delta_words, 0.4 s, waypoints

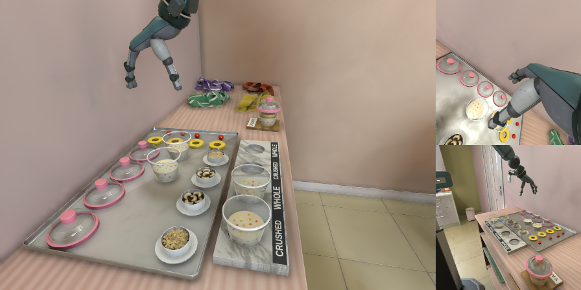R -148 116 527, 0 100 0, -96 0 28, 96, tips 15 -12 123, 21 106 124, 4 107 125. Base. Camera 375, -1 46 89, 100 2 0

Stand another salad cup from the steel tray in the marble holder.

R left 1 down 97 away 1 tipaway 0 close 1t500500500i500500500m500500499 B500500500
